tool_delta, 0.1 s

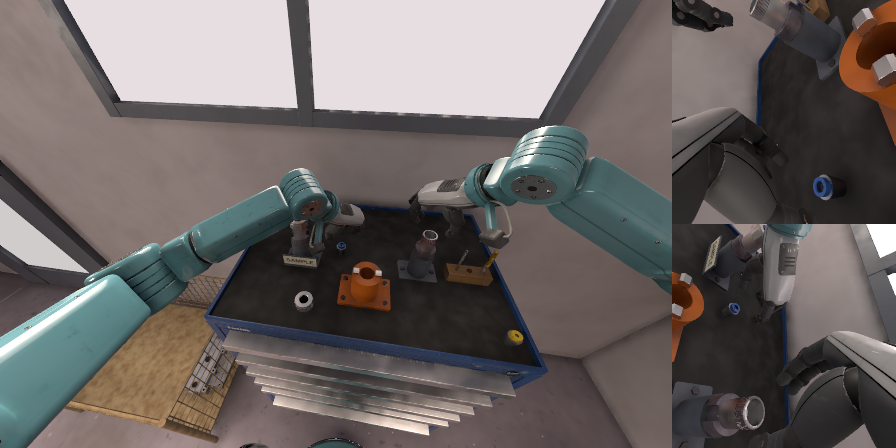R 205 312 352, 24 94 23, -70 0 72, 56, tips 15 12 125, 21 83 126, 5 82 125. L 17 406 419, -15 93 34, -92 0 -39, 34, tips 15 -13 124, 15 -81 125, 6 -43 74. Base. Camera 479, 0 66 75, 100 0 0

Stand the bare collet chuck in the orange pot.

R505500514500500500492t500504500i500495500m500495500 L500500500500500500499t500500500i500500500m500500501 B500500500
